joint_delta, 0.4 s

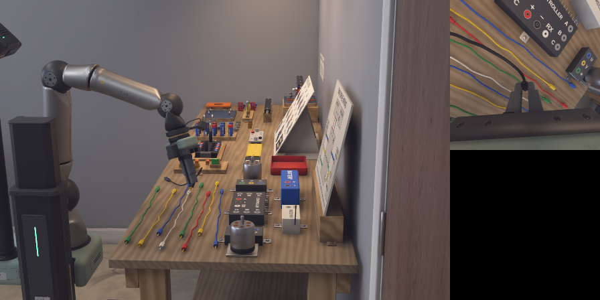R joints 73 -2 -26 110 -12 54 -48, -72 -440 113, -21 -28 -94, -68 -64 35, 10. Torso joints 329. Base. Camera -1801 -705 670, 96 9 -26, 9 -100 -2

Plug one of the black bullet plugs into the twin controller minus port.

R504527486492655374597490 B500500500
